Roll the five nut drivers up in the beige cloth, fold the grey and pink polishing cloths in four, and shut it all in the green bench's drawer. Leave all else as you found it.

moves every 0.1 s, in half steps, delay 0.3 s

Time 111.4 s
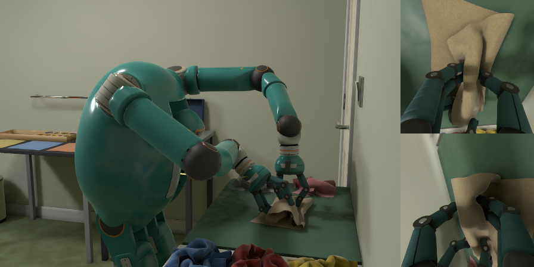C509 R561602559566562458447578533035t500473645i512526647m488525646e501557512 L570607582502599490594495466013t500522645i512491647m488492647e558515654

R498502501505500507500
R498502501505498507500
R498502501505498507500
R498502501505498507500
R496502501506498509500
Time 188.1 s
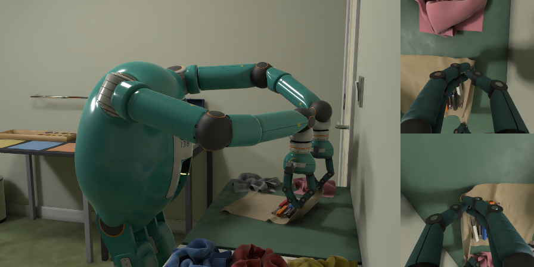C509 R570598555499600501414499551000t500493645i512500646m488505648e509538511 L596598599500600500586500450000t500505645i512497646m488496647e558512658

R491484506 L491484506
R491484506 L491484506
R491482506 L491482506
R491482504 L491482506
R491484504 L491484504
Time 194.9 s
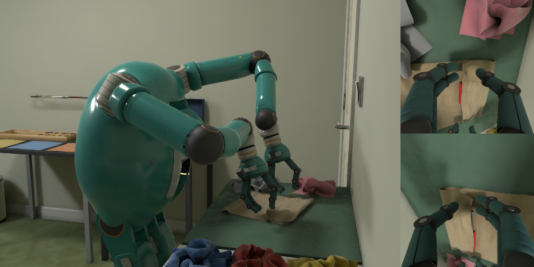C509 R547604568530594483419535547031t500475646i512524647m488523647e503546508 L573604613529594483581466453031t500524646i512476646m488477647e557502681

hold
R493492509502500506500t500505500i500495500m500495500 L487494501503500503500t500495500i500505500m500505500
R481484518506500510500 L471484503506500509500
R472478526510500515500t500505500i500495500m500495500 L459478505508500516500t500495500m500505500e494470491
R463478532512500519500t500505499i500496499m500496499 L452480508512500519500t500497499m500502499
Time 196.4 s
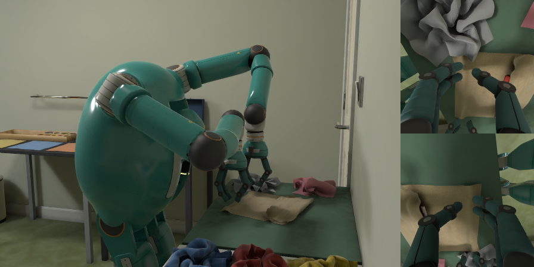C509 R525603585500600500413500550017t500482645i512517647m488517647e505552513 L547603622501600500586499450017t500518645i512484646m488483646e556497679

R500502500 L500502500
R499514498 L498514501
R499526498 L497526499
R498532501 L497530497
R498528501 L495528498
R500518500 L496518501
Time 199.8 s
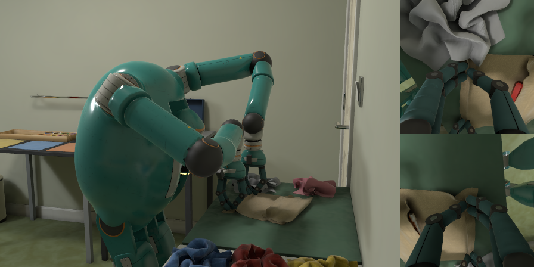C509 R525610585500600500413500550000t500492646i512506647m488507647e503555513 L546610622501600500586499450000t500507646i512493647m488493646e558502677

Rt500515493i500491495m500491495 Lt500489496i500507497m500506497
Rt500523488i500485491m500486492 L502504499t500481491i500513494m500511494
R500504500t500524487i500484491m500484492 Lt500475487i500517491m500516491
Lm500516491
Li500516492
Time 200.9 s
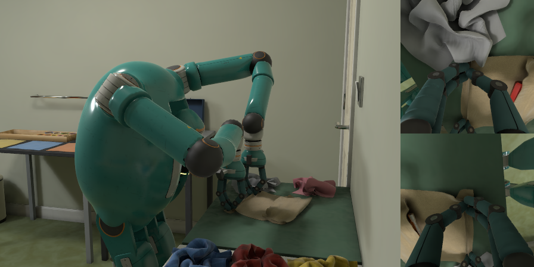C509 R524610585500600500413500550000t500492646i512502646m488503646e503555513 L546610622501600500586499450000t500506646i512496646m488496646e558502677

L499506503501500502500
hold
L501504502
R498504501
hold
hold
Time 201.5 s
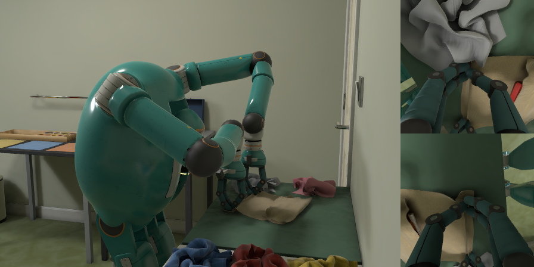C509 R524610585500600500413500550000t500492646i512502646m488503646e503555513 L546610622500600500586499450000t500506646i512496646m488496646e558502677

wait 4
R501498497 L503498501
R505492496 L504492499
R509484494t500522488 L507484497
R510478492 L511476496
R510474492 L513472495
R512470491 L512472493
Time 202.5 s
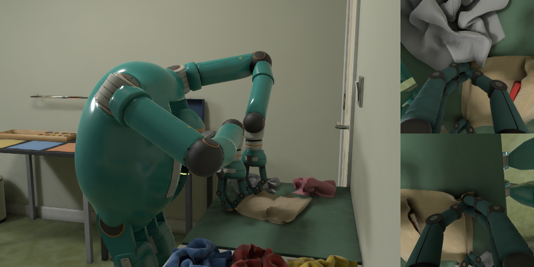C509 R525609584500600500413500550000t500493645i512502646m488503646e503554513 L547609621500600500586500450000t500505646i512496646m488495646e558501678

R515470490 L514472492
R519472488501500502500 L518472491501500502500
R519476488504500505500 L522474489504500505500
R521478488505502507500 L523478487505500507500
R524478484505500507500 L525480486505500507500
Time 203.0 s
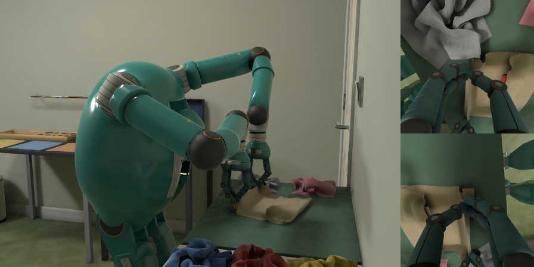C509 R528602582500600500413500550000t500493645i512502646m488502646e505550512 L550602620500600500586500450000t500505646i512496646m488495646e557498679

R526478483503500507500 L525480486505500507500
R525480486503500507500 L525480486505500507500
R523480487505500507500 L525480486505500507500
R521482488505500507500 L523482487505500507500
R521484488505500507500 L522484489505500507500
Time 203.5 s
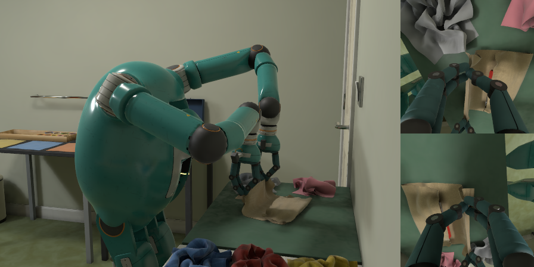C509 R535595578494600503414493550000t500493645i512502646m488502646e505544510 L556594616494600504586507450000t500505646i512496646m488495646e556496676

R517488489502500506500 L516488492
R512490491501500504500 L512492493501500504500
R505494496
L502500499
R500500500
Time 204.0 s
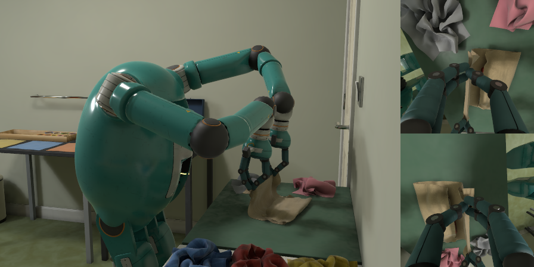C509 R540591575488599507414486550000t500493645i512502646m488502646e506542510 L562590613489599507586513450000t500505646i512496646m488495646e557497673

hold
L501500502
hold
R502500499 L502498499
R503496497 L506496498
R507492495 L509492496
R512488493 L512488493
R513488490 L514488492
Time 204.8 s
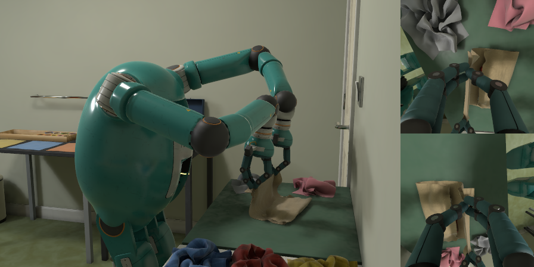C509 R541590575488599507414486550000t500493645i512502646m488502646e506541510 L562589612488599507585514450000t500505646i512496646m488495646e557497673

R513486490 L514486492
R513486490 L514486492
R514484492e506482498 L514486492
R514486492e505476496 L514486492
R513486490e503474497 L514486492
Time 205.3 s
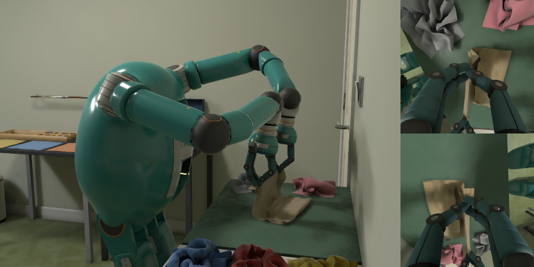C509 R544586573488599507414486550000t500493645i512502646m488502646e507539510 L566586611488599507585514450000t500505646i512496646m488495646e557497672

R512486491e503478497 L514486492
R510490494e502486499 L510490494
R507496497 L507496497
R504496499 L506496498
hold
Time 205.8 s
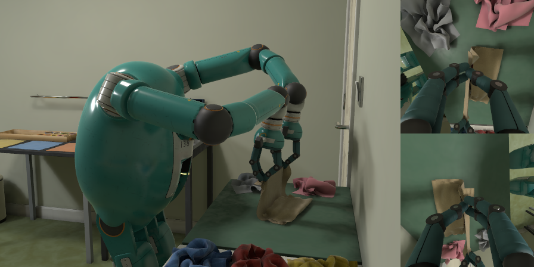C509 R548583571488599507414486550000t500493645i512502646m488502646e508534509 L569583608488599507585514450000t500505646i512496646m488495646e557496670

hold
hold
hold
hold
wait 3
R503502497 L504500499
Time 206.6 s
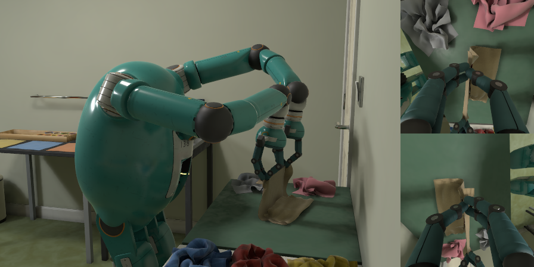C509 R549582571488599507414486550000t500493645i512502646m488502646e508533509 L570582608488599507585514450000t500505646i512496646m488495646e557496670

R509502494 L509502494
R512504491 L512504493499500498500
R513504490499500498500 L514506492
R517506489 L518506491
R519506488 L519506488
R521506488499500498500 L523506487499500498500
R524508484 L525508486
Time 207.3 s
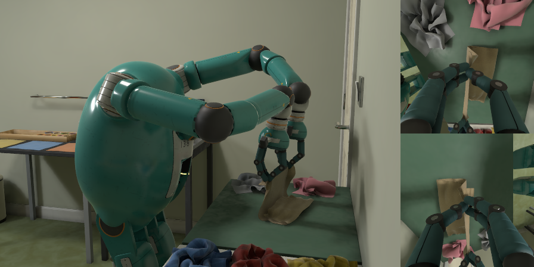C509 R551583569488599507414486550000t500493645i512502646m488502646e509533510 L573583606489599507586513450000t500505646i512496646m488495646e557497668

R524508484499502498500 L525508486499500496500
R524508484 L525508486
R526508485499500498500 L525510486
R526512485 L525512486499500498500
R525514486499500498500 L525512486
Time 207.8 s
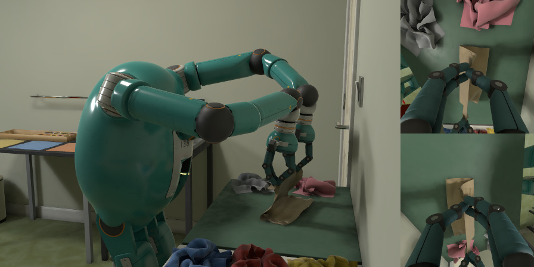C509 R558585565490599506415488551000t500493645i512502646m488502646e509533511 L579585602490599506586512450000t500505646i512496646m488495646e557501663

R523514487 L523512487
R520514486 L523516487
R520516486 L523518487
R521520488 L521520488
R521520488 L521520488
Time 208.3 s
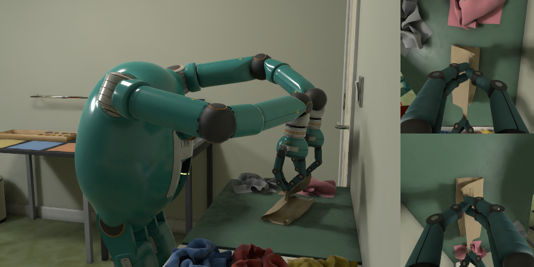C509 R564589561490599506414489550000t500493645i512502646m488502646e511534513 L586588599491599506586511450000t500505646i512496646m488495646e557507657

R521520488 L521520488
R521520488 L519520488
R519522488 L519522488
R517524489 L518524491
R515524490 L516522492
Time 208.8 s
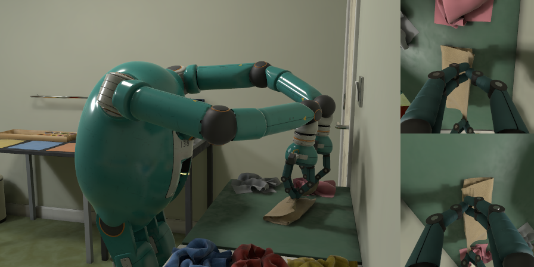C509 R570594558490599506414489550000t500493645i512502646m488502646e512536516 L592593595491599506586511450000t500505646i512496646m488495646e556514650

R514522492 L516522492
R512522493 L514522492
R510522494 L510522494
R509518494 L509518494
R509516494 L507516495
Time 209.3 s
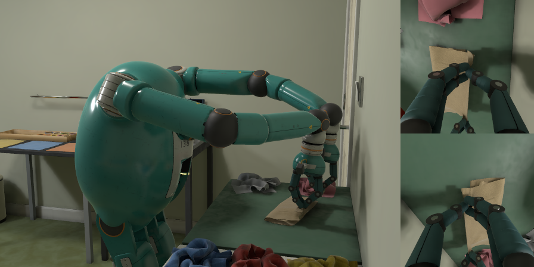C509 R575600555490599505414489550000t500493645i512502646m488502646e514538519 L596600593491599506586511450000t500505646i512496646m488495646e554521642

R507514495 L507514495
R505512496 L506512498
L504506499
hold
R500500500
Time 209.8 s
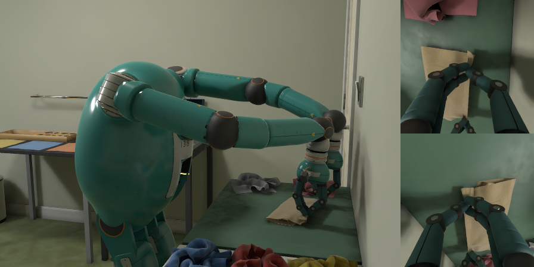C509 R577604554490599505414489550000t500493645i512502646m488502646e514540521 L598604592491599506586511450000t500505646i512496646m488495646e552526638

hold
Ri500485492m500487493 Lt500479488
Rt500512493i500494495m500495496 Lt500488492i500507495m500507495
R500498500t500494498i500510499m500511500 Lt500506498i500491499m500492499
Rt500482500i500521500m500521501 Lt500519500i500481501m500481501
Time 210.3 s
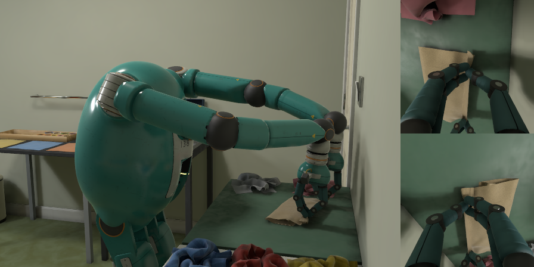C509 R577605554490599505414489550000t500493645i512502646m488502646e514540521 L599605591491599506586511450000t500505646i512496646m488495646e551527637

Rt500479501i500523501m500523501 Lt500522501i500479501m500479501
Ri500517501m500517501 Lm500484501
Rt500493501i500507501m500507501 Lt500507500i500493500m500493500
hold
hold
Rt500501500 L501498497
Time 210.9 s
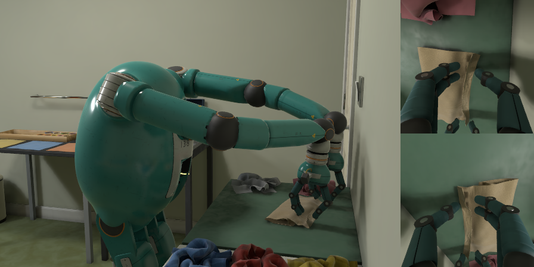C509 R577605554490599505414489550033t500474645i512524646m488525646e514540521 L599605591491599506586511450033t500526645i512476646m488475647e551527637

R502498499
L500498500
R501498502 L500498500
R501498502
L500498500
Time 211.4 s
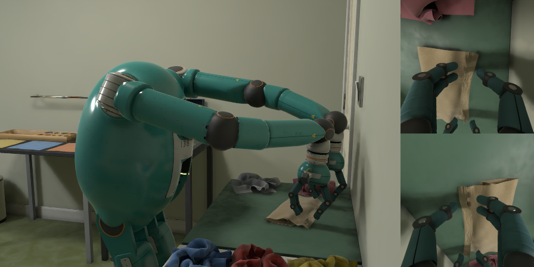C509 R577605554490599505414489550034t500474646i512525647m488525647e514540521 L599605591491599506586511450034t500526645i512475646m488475647e551527636

hold
hold
hold
R500494500t500492500i500508500m500508500 L499494498t500509500i500491500m500491500
R500486500t500484500i500516500m500516500 L499488498t500517500i500482500m500483500
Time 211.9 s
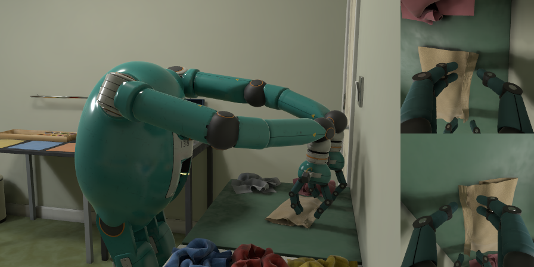C509 R577604554490599505414489550034t500474646i512525647m488525647e515540521 L599604591491599506586511450034t500526645i512475646m488475647e551527637

R500480500t500477500i500524500m500523500 L499482498t500524500i500475500m500475500
R497478503t500476500i500525500m500525500 L496480500t500523500i500476500m500476500
R497478508501500497500m500517499 L494478500497500499500t500516500
R494478511500500496500m500510499 L489478500
R491482516500500496500 L483482500495500498500
R488486520500500494500 L477486501493500498500
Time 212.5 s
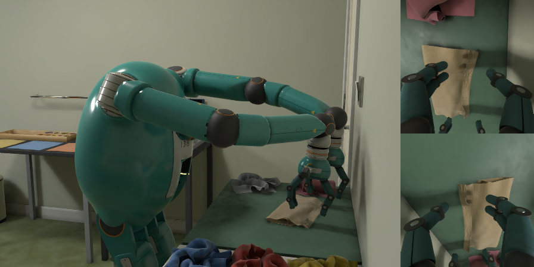C509 R577600554491599505414489550083t500449646i512550647m488549648e514538520 L598600591491599506586510450085t500551646i512450647m488450647e553522640

R487488522500500494500e493492483 L474488504493500498500
R485488523502500493500e494492485 L471488503495500498500e510464537
R485488523502500493500 L473488502495498498500e506464532
R487486522500500494500 L475484501492500497500e503470531
R487492522500500494500 L475492503493500498500e505480528
